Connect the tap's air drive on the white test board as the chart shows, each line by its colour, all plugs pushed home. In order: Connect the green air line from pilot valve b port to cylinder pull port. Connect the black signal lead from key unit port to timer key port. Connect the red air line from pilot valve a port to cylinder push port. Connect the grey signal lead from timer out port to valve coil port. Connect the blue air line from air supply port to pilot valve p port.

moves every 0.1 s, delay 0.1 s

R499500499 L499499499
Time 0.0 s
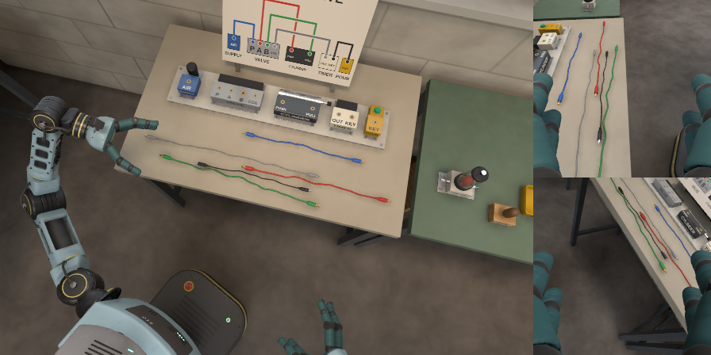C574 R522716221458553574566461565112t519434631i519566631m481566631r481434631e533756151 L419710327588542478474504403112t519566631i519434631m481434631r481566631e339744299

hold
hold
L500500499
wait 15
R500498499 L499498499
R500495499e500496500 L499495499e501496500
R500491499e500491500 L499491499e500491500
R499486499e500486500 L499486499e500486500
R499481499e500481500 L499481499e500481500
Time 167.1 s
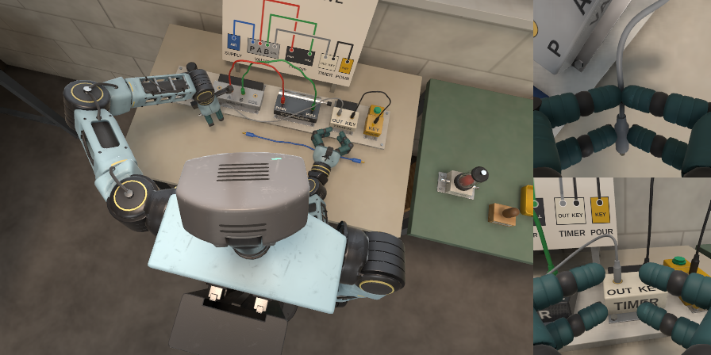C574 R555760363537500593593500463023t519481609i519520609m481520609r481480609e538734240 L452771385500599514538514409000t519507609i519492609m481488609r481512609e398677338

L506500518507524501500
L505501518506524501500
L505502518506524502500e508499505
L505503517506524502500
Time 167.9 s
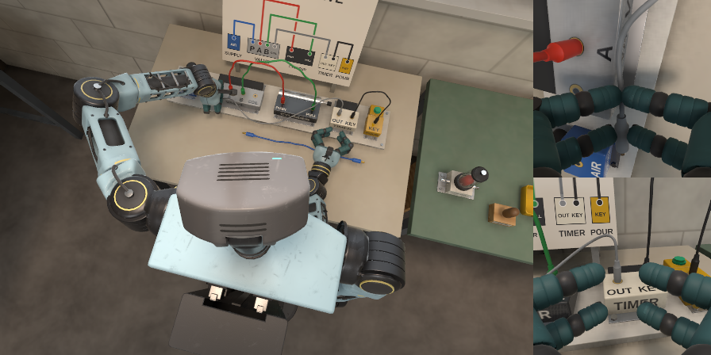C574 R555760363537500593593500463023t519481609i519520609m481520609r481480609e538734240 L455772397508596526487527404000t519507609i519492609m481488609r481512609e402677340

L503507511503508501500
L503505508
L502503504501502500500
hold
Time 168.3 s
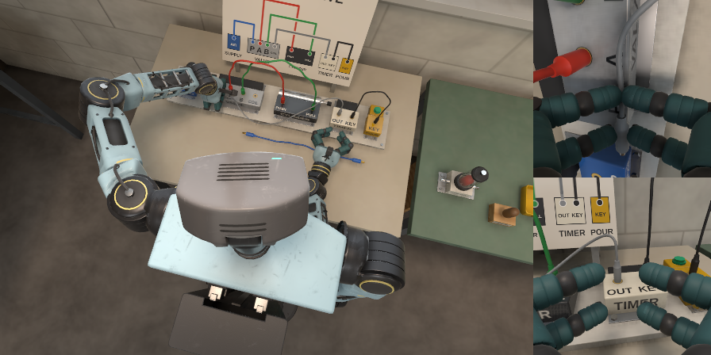C574 R555760363537500593593500463023t519481609i519520609m481520609r481480609e538734240 L456775401509596528478529407000t519507609i519492609m481488609r481512609e405679341

hold
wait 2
L501501498
L502504498m500504498
L502505498t500500498i500502498m500502498r500498498
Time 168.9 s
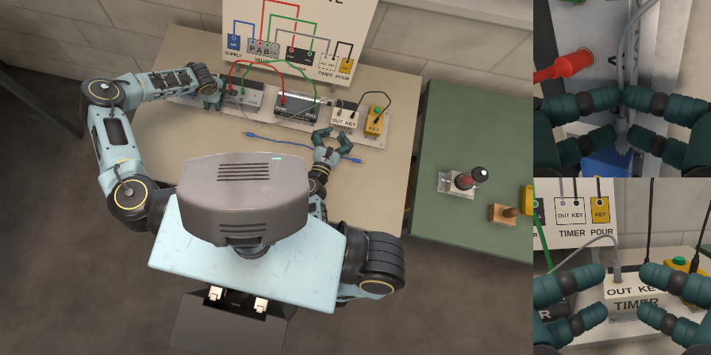C574 R555760363537500593593500463023t519481609i519520609m481520609r481480609e538734240 L456775401510596528477529407000t519507609i519492609m481488609r481512609e405679341

Lt500505500i500496500m500499500r500501500
L501502499t500508500i500493500m500497500r500503500
Lt500507500i500493500m500497500r500503500
L501501499m500497500r500503500
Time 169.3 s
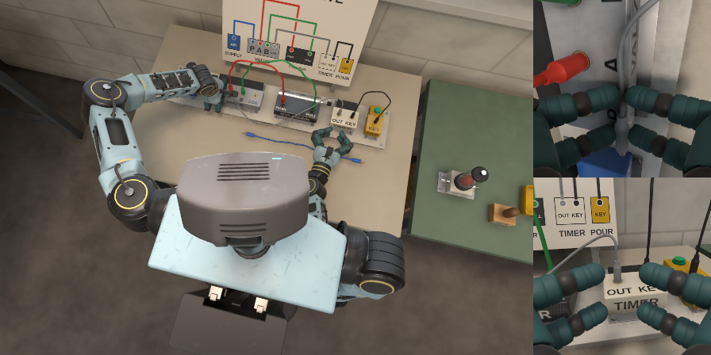C574 R555760363537500593593500463023t519481609i519520609m481520609r481480609e538734240 L456776401510596528477529407005t519511609i519490609m481487609r481513609e406680342

Lr500501500
Lm500499500
hold
L500500498t500495500i500505500m500505500r500495500
hold
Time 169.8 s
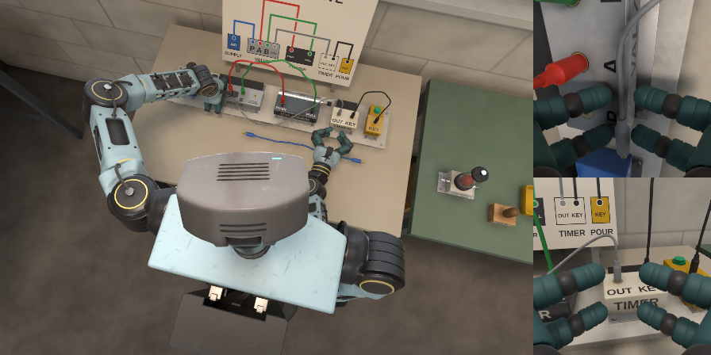C574 R555760363537500593593500463023t519481609i519520609m481520609r481480609e538734240 L456777401510596528477529407014t519515609i519485609m481484609r481515609e406680342

Lt500495500i500505500m500505500r500495500
Lt500495500i500505500m500499500r500501500
Lt500495500i500505500m500499499r500501499
Lt500495500i500505500
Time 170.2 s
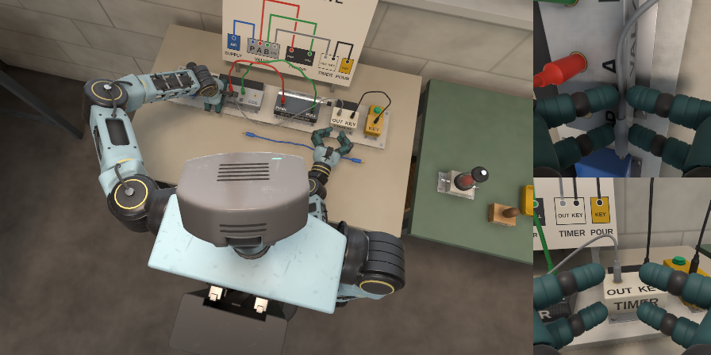C574 R555760363537500593593500463023t519481609i519520609m481520609r481480609e538734240 L456777401510596528477529407003t519510609i519490609m481487610r481512610e406680342

Lt500495500i500505500
Lt500499499i500502499m500501499r500499499
Lt500497497i500505496m500504498r500495498
Li500506495m500506497r500494497
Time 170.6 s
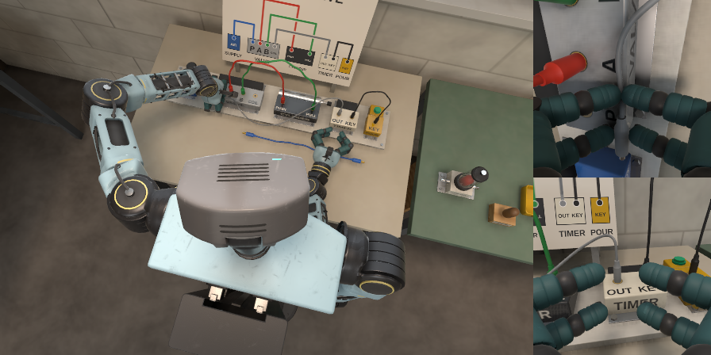C574 R555760363537500593593500463023t519481609i519520609m481520609r481480609e538734240 L456777400510596528477529407000t519507611i519491611m481486609r481513609e406680342

Lt500496497m500505498
Lr500496498
hold
hold
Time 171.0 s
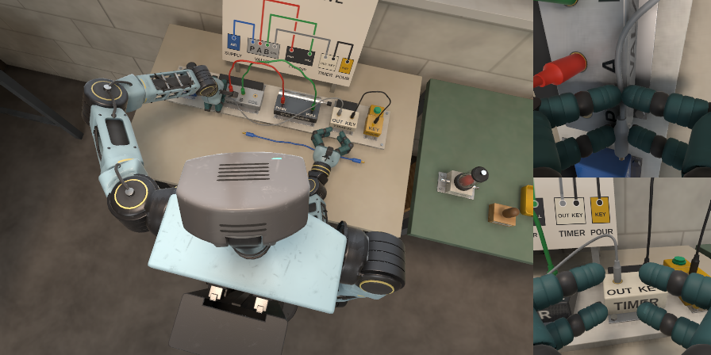C574 R555760363537500593593500463023t519481609i519520609m481520609r481480609e538734240 L456777401510596528477529407000t519507609i519492609m481488609r481512608e406680342

L501496499t500495496i500508495m500506496r500493496
L501492498t500494496i500509494m500508495r500492495
L500488492499499498500t500494495i500510493r500491494
L500486485499499495500t500493495m500509494
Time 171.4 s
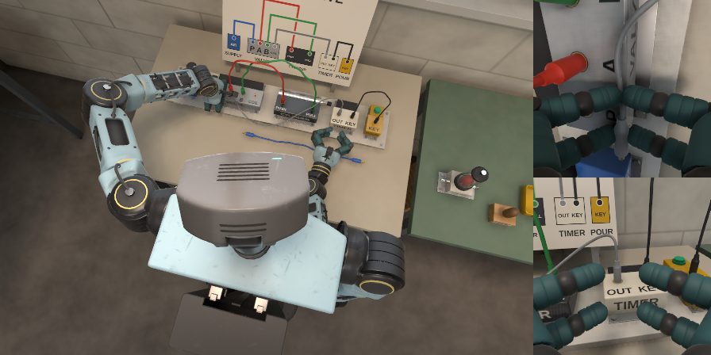C574 R555760363537500593593500463023t519481609i519520609m481520609r481480609e538734240 L456776400510596528477529407000t519507609i519492609m481488609r481511609e405680342

L503484479498498490500i500510492
L507482477497497486500
L512481478496496481500r500491494e477493486
L516481481495495478500
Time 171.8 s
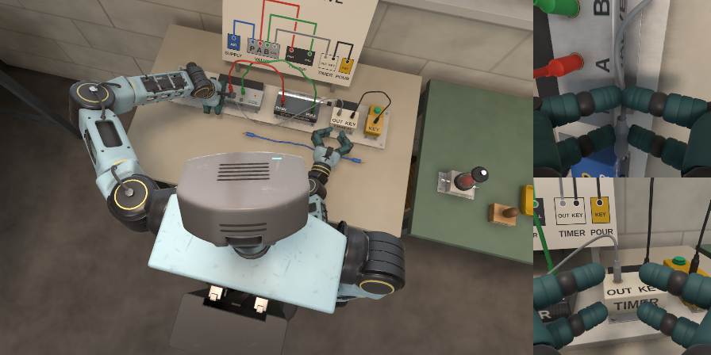C574 R555760363537500593593500463023t519481609i519520609m481520609r481480609e538734240 L457772395517595526482530406000t519506609i519493609m481488608r481511609e399678338

L519483484495495476500
L521484487494495476500
L522486489494495475500
L522487491495495475500
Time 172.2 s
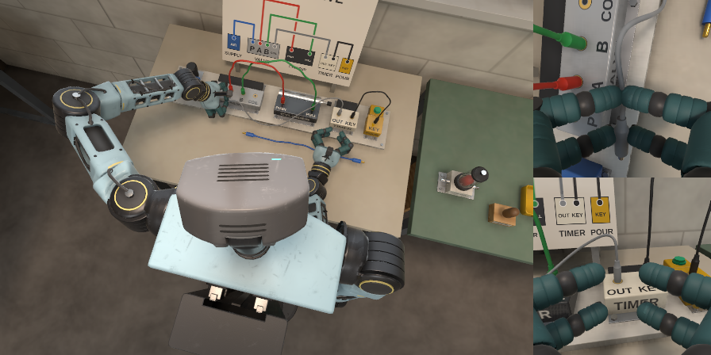C574 R555760363537500593593500463023t519481609i519520609m481520609r481480609e538734239 L463766390539589523494527404000t519506609i519493609m481488608r481511609e393677334

L522488494495494475500
L521489496496494475500
L521490498497493476500
L521491499499491478500
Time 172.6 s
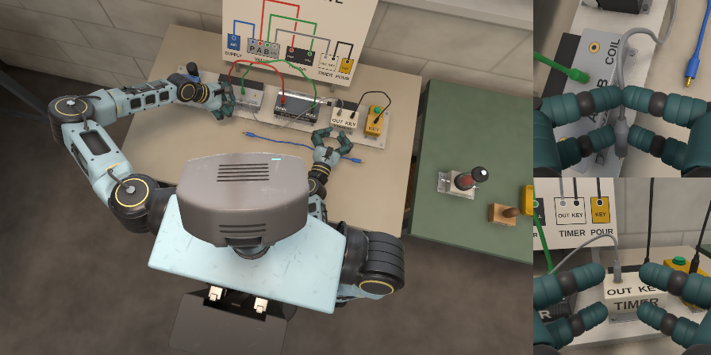C574 R555760363537500593593500463023t519481609i519520609m481520609r481480609e538734239 L470762387560577521506521402000t519506609i519493609m481488608r481511609e390681330

L521493501502487481500
L520495502505483484500
L521496503507480486500
L520496503508479487500e514487517
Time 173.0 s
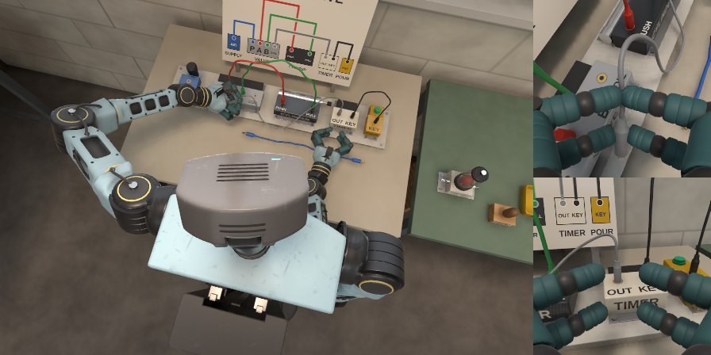C574 R555760363537500593593500463023t519481609i519520609m481520609r481480609e538734239 L477759388572563529523518404000t519506609i519493609m481488608r481511609e389686328

L519496504509479488500e518487520
L516497505509479488500e518494517
L513499506508478489500i500509493e518505513
L512499506508478489500
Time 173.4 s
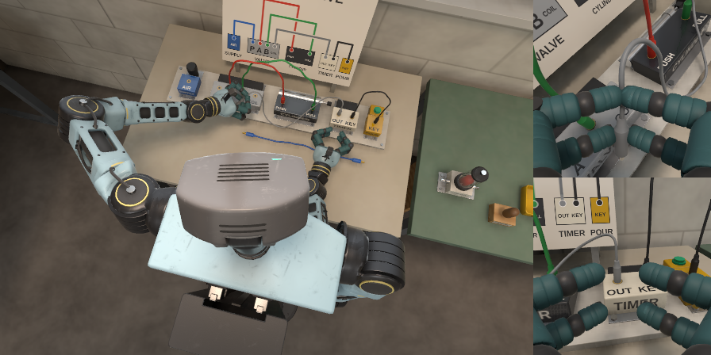C574 R555760363537500593593500463023t519481609i519520609m481520609r481480609e538734240 L484758390571549551547521414000t519506608i519493609m481488608r481511609e393682333

L511499506508478489500
L510499506508478489500
L509499506508478489500
L509500507509478489500
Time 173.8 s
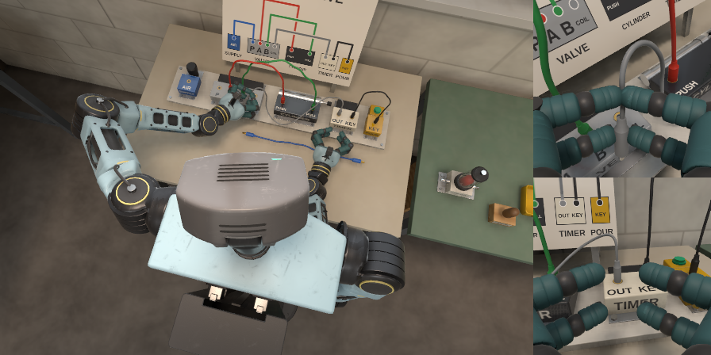C574 R555760363537500593593500463023t519481609i519520609m481520609r481480609e538734240 L487758393562535571568521430000t519506608i519493609m481488608r481511609e399687336

L507500507509479489500
L506501508509478488500
L505501508508478488500
L505502508508478488500
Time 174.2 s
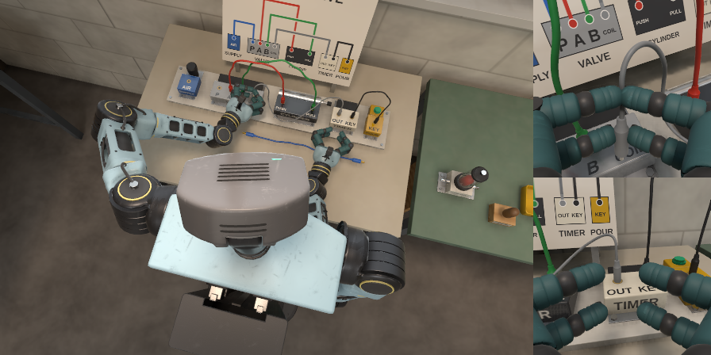C574 R555760363537500593593500463023t519481609i519520609m481520609r481480609e538734240 L489757397546521586585517450000t519505608i519493609m481488608r481511609e406696337

L503502509508479488500e535527498
L502503509508479489500
L501504510508480489500
L501505510507482491500
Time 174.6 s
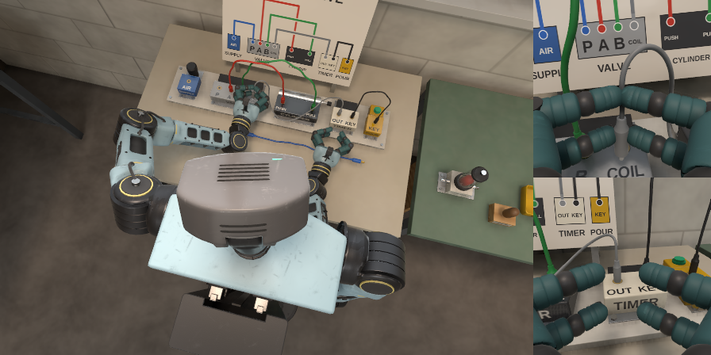C574 R555760363537500593593500463023t519481609i519520609m481520609r481480609e538734240 L489758400527508596596508473000t519505608i519493609m481488608r481511608e417705336

L501507512505487493500
L502509513503492496500
L502508510
hold
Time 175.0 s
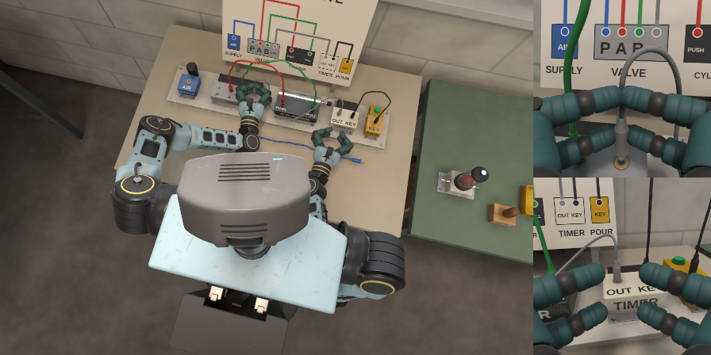C574 R555760363537500593593500463023t519481609i519520609m481520609r481480609e538734240 L489760404511500599599501489000t519505608i519493609m481488608r481511608e426711334

hold
hold
hold
L499501498
L498503497
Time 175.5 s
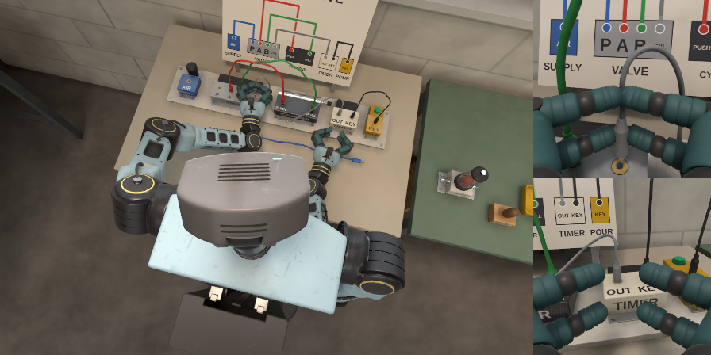C574 R555760363537500593593500463023t519481609i519520609m481520609r481480609e538734240 L490761406510500600600500490000t519505608i519493609m481488608r481511608e428712333

L498504497
L499504498
L500503499
L500502500
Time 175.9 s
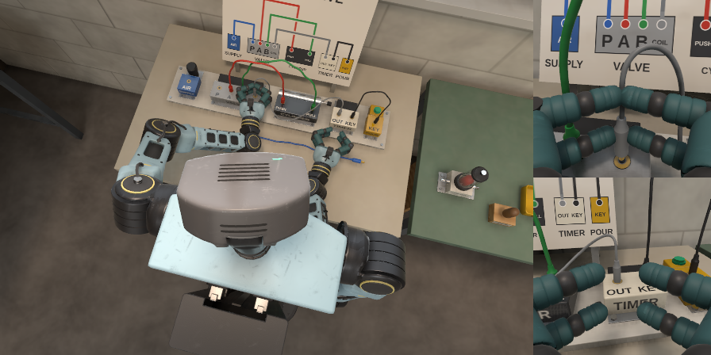C574 R555760363537500593593500463023t519481609i519520609m481520609r481480609e538734240 L489763405510500600600500490000t519505608i519493609m481488608r481511608e428713333

L500502500
hold
L500502499
hold
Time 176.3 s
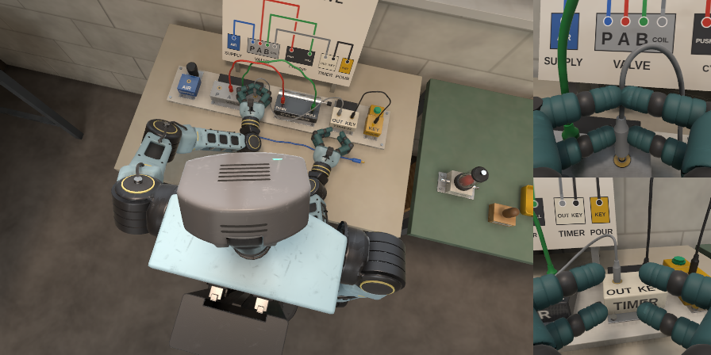C574 R555760363537500593593500463023t519481609i519520609m481520609r481480609e538734240 L489763406510500600600500490000t519505608i519493609m481488608r481511609e429713333

hold
hold
L500502499t500494495i500511492m500511492r500489492
L500504499t500491492i500515487m500515488r500485488
L500507499r500485487
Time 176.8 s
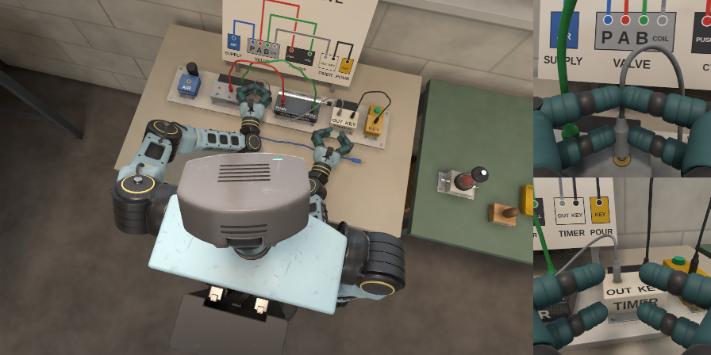C574 R555760363537500593593500463023t519481609i519520609m481520609r481480609e538734240 L489764406510500600600500490000t519505608i519494608m481489608r481511608e429713333

L500509498i500515487m500515487r500485487
L500510498
L500510498
L499509499
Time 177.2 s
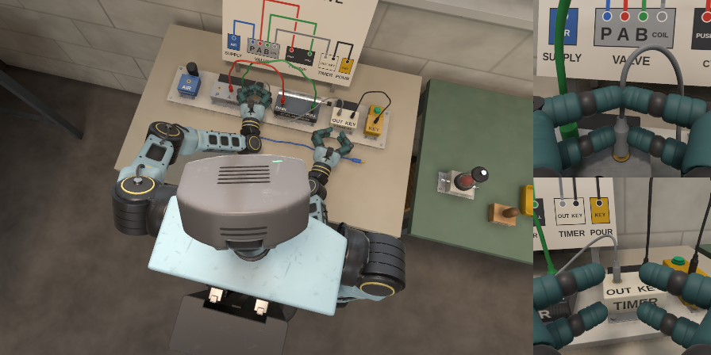C574 R555760362537500593593500463023t519481609i519520609m481520609r481480609e538734240 L489766405510500599599500490000t519505608i519494608m481489608r481510608e430714332

L500505499
L499502499m500515488e502499502
L500500499
L500499499
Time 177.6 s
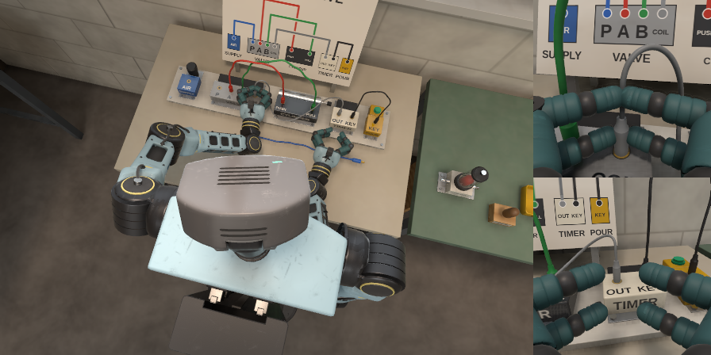C574 R555760362537500593593500463023t519481609i519520609m481520609r481480609e538734240 L489766405510500599599500490000t519505608i519494608m481489608r481510608e431714332

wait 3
Lr500485488
Lt500495496i500509492m500511492r500489492
Lt500504500i500498498m500502498r500499498
Lt500511502i500490501m500495501r500505501
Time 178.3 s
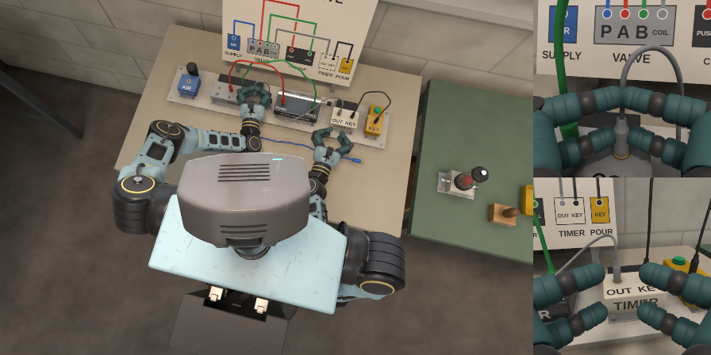C574 R555760363537500593593500463023t519481609i519520609m481520609r481480609e538734240 L489766405510500599599500490000t519505608i519494608m481489608r481510608e431714332

Lt500511502i500489501m500495501r500506501
Lt500510501i500490501m500495501r500506501
Lt500504500i500495500r500503500
Lt500501500i500499500m500499500
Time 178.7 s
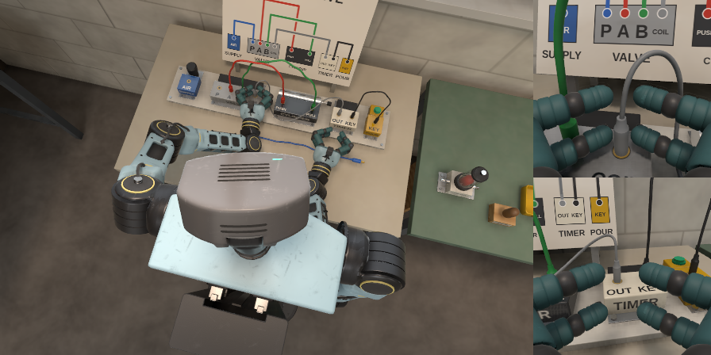C574 R555760363537500593593500463023t519481609i519520609m481520609r481480609e538734240 L489766405510500599599500490016t519517609i519485609m481484609r481516609e431714332

L499499498t500499500
L499499492
L498498484t500502500i500497500m500498500r500503500
L497495473
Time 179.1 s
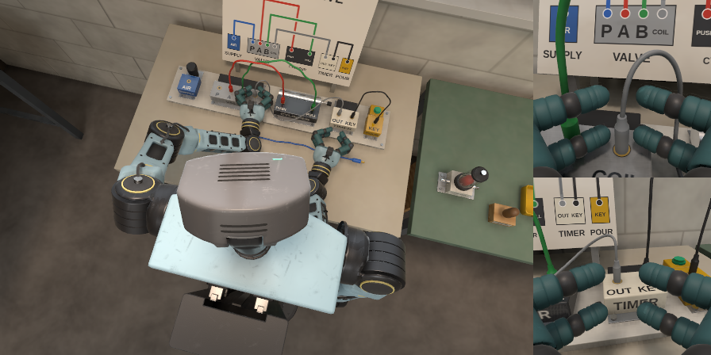C574 R555760363537500593593500463023t519481609i519520609m481520609r481480609e538734240 L489766404510500599599500490018t519517609i519483609m481483609r481517609e430714332

L494492465m500498500r500502500
L493490456i500499500e480499497
L491488452e479499496
L490488453e481499496
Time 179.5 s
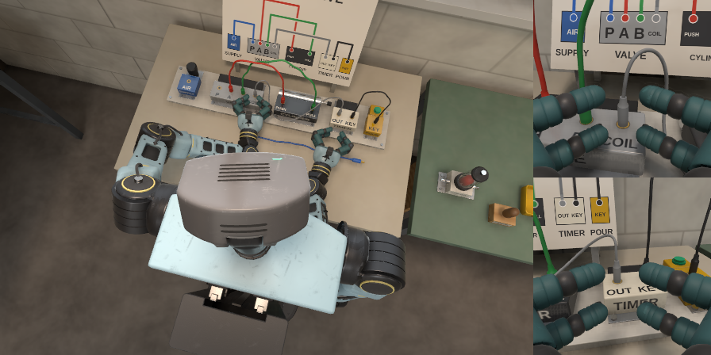C574 R555760363537500593593500463023t519481609i519520609m481520609r481480609e538734240 L487764393510501599599500490023t519520609i519480609m481481609r481519609e425714331

L491489458e484500495
L494492471
L497496484
hold
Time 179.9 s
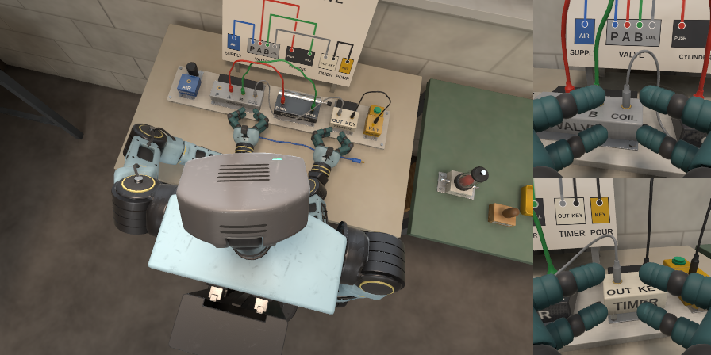C574 R555760363537500593593500463023t519481609i519520609m481520609r481480609e538734240 L485760381510501599599500490023t519520609i519480609m481481609r481519609e419713330

hold
hold
R500499498500499500500t500499500 L502499499501503499500m500499500r500501500
R501499497499498499500 L505498498502507498500
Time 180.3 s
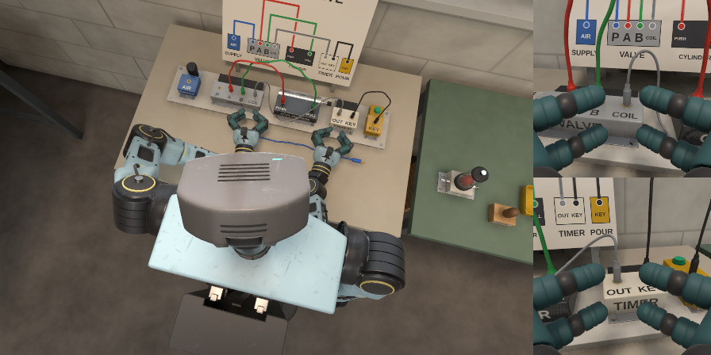C574 R555760363537500593593500463023t519481609i519520609m481520609r481480609e538734240 L484760380510500599599500490023t519520609i519480609m481481609r481519609e419714329

R501498495498496499500 L508498497503512496500
R502498494497495499500 L511498496504516496500
R502497494497494499500 L513498496505520496500
R503498493496493499500 L514498495506523496500e494490506
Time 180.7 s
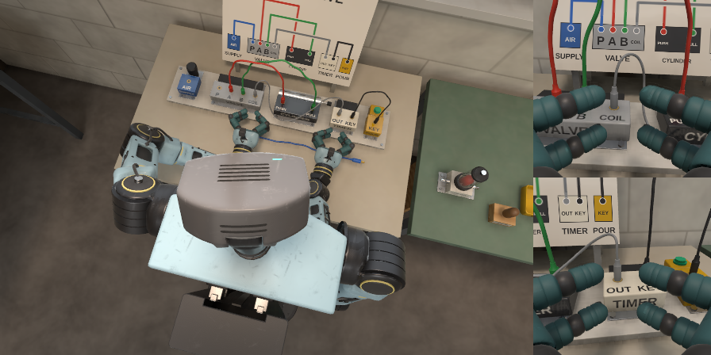C574 R555760362533502594594498467024t519480609i519520609m481520609r481480609e539734238 L487760379523496597597497477023t519520609i519480609m481480609r481520609e417713330

R504498493495491498500 L515498494506524497500e495489508
R505498492494490498500 L515499493507525498500
R504498492494489497500 L515499492507525500500
R505498492494489497500i500501500 L514499492508525502500
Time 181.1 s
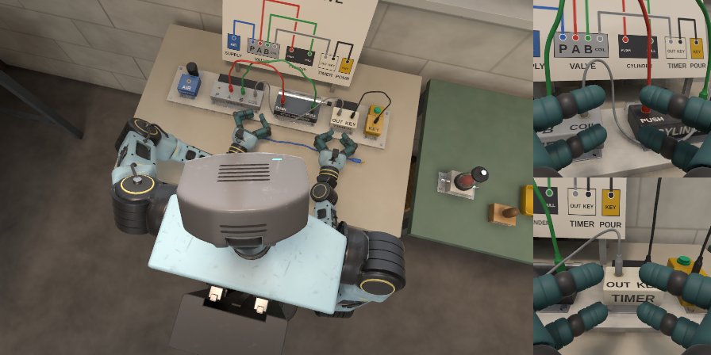C574 R556760360524507597597495477024t519480609i519520609m481520609r481480609e541733234 L493759378547488587588496452023t519520609i519480609m481480609r481520609e415710332

R505498492493487497500 L514499491508525503500e496492504
R506499492492486497500 L513499491508524505500e495493503
R506499492491485497500 L513499490509524506500e493494501
R506499492491485497500 L512499489509523508500e493492503
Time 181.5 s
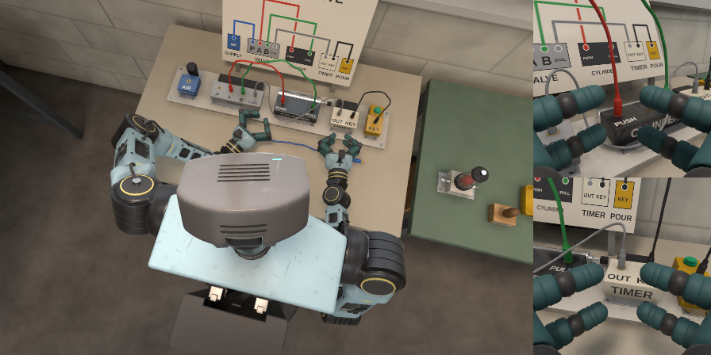C574 R558759357510515598599490491024t519480609i519520609m481520609r481480609e545732230 L498759375569483570572504430023t519520609i519480609m481480609r481520609e414707333

R506499492491484496500 L511499489509522510500e493490504
R507499493490483496500 L510499490509521512500e493489505
R508500493489482496500 L510499490510520513500e494486506
R509500493489481496500 L509500491510520515500e493485506
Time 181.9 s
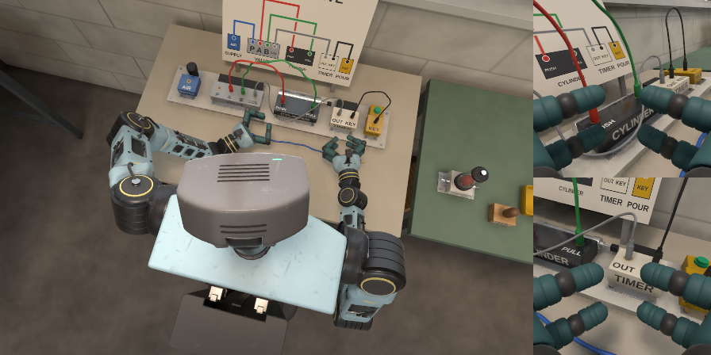C574 R559760355493525597598486510025t519480609i519521609m481520609r481480609e552731227 L502759371586486550552519416023t519520609i519480609m481480609r481520609e412705334

R508501493488480496500 L508500492510518517500e491484506
R508501493488479496500 L506500493509516518500
R508501494487479496500 L506500493509514519500e490481506
R508501494487478495500 L504500494509513520500e489479505
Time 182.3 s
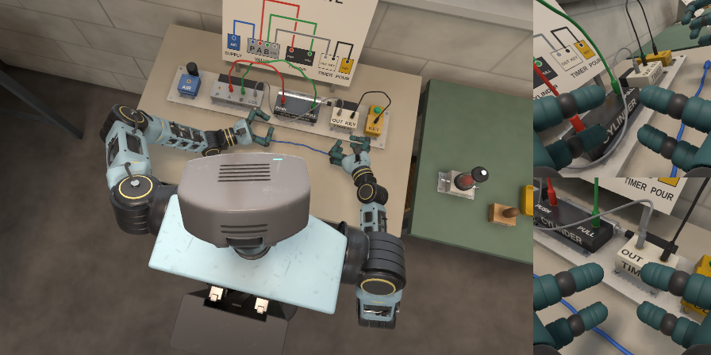C574 R561761353474538589593484534025t519480609i519521609m481520609r481480609e567730228 L505759368595498531530535411023t519520609i519480609m481480609r481520609e409700336

R508502494487479494500 L503500495508512521500
R508502494486480493500 L502500496507510522500
R507503494486482490500 L501501497506508523500
R507503495485484487500 L499502498506506524500
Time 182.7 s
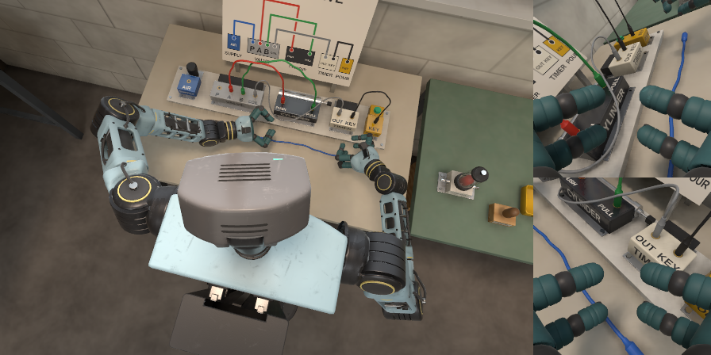C574 R563762351459553574581485556025t519480609i519521609m481520609r481480609e582726233 L506760366596518520509548413023t519520609i519480609m481480609r481520609e406693338

R506504495485486484500 L498502499505504524500
R506504495485487483500 L496503500504503524500
R506504495485488483500 L496503500503501525500
R506504496485488483500 L496504500502501525500
